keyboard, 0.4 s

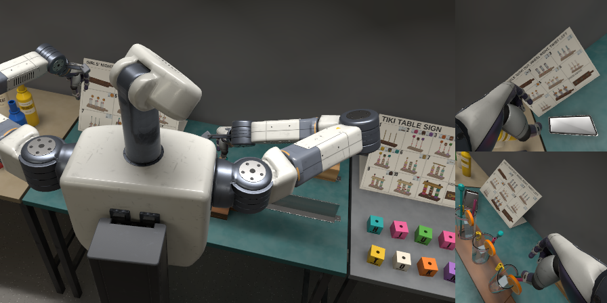R 50 1029 1017, -10 99 3, -21 -5 98, 17, tips 15 24 124, 15 70 126, 7 42 72, -10 40 66, -22 39 59. L -438 967 1222, 0 100 0, -24 0 -97, 27, tips 15 -18 124, 15 -76 126, 7 -44 74, -10 -40 66, -21 -39 59. Base. Camera 1281, 5 71 70, 100 -7 0

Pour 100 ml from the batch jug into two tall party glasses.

R> r44 middle 0 1 1 L> x1
